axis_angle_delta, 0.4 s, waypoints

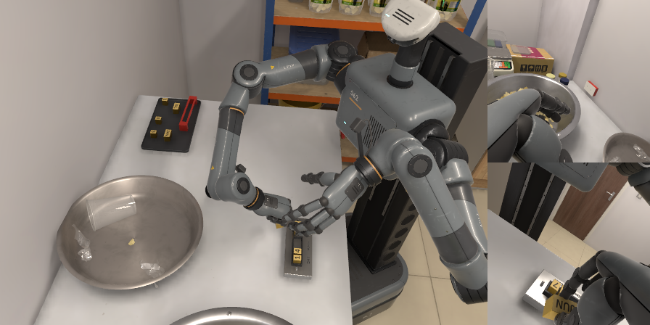R 415 55 97, -16 -4 -99, -87 49 12, 7, tips 17 29 123, 25 61 125, 6 45 64, -14 43 56. L 479 221 417, 53 -57 -62, -70 -71 6, 96, tips 17 13 122, 29 -106 123, 6 -107 125, -18 -107 121. Base. Camera 815 662 1109, -29 -62 -73, -91 41 1

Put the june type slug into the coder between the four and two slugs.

right position: -2.4 5.5 -0.1; rotation: 0.01 0.02 -1.00 15.3; gripper: 0.0; thumb: 0.4 2.1 -0.7; index: -0.2 -1.9 -0.8; middle: 0.0 0.0 0.1; ring: 0.0 -0.1 0.1
left position: 0.0 0.0 0.0
base: 0.0 0.0 0.0
